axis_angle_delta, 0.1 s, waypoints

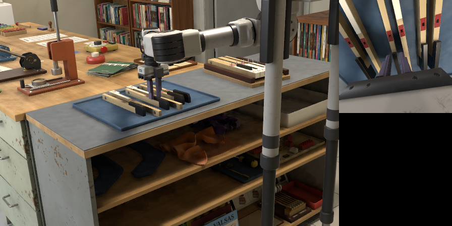R 664 185 43, 0 1 -100, -1 -100 -1, 24. Camera -723 1135 573, 76 -56 -34, -61 -79 -5

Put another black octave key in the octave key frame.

position: 0.0 0.1 0.0; rotation: -0.41 -0.27 -0.87 0.5; gripper: 0.0
